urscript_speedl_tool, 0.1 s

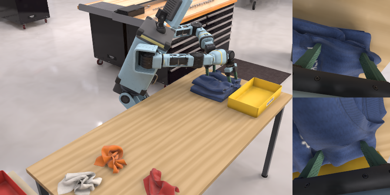R 638 1071 2041, 26 96 -13, 65 -8 75, 83. L 494 1071 2176, 10 99 -5, 67 -3 74, 87. Base. Camera 1138, -1 51 86, 100 2 0

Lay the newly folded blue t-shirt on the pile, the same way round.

speedl(in_tool([-0.023, -0.012, -0.095, -0.10, 0.08, 0.03]), a=5) # right
rq_move(0) # right
speedl(in_tool([-0.008, -0.004, -0.104, -0.02, 0.06, 0.01]), a=5) # left
rq_move(0) # left
set_base([0.000, 0.000, 0.00])
